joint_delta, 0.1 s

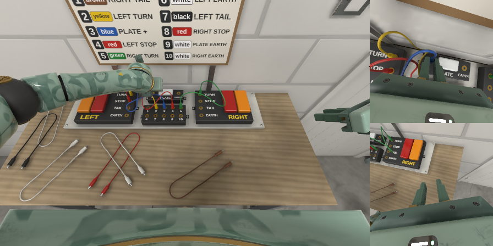R joints 29 103 -52 126 85 -29 17, 388 -403 211, 56 25 -79, 42 -91 1, 26. L joints 73 24 -97 75 55 -63 90, 620 142 82, 59 0 -81, 0 -100 0, 11. Torso joints 431. Base. Head 0 57. Camera 107 0 605, 54 0 -84, 0 -100 0

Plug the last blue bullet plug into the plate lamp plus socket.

R500499500499499500500500 L507506488500503512500489 B500500500
